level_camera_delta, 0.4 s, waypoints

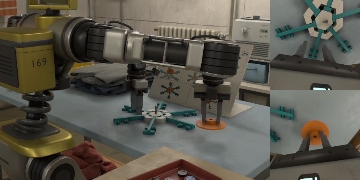R 245 397 1094, 0 100 0, 96 0 -27, 35. L 5 424 1277, -1 100 0, 32 0 -95, 52. Base. Camera 1269, 0 26 96, 100 0 0

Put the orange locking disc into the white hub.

R426465587499442500490 L452427599497466506500 B500500500
